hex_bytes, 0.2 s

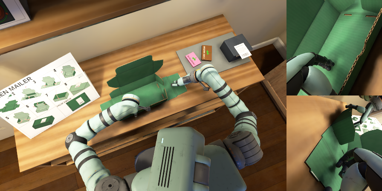R 169 1005 423, -20 92 33, -95 -10 -29, 29, tips 11 10 91, 13 67 91, 5 37 63. L -71 976 265, 3 94 -34, 10 -34 -94, 81, tips 13 6 103, 18 -89 104, 3 -88 105. Base. Camera 1826, -3 94 33, 100 3 0

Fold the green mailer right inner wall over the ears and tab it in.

7E78117D07AE7F2821A628137FE8018008008008008008008058037FF800800800000800800800800800800800800800800800800
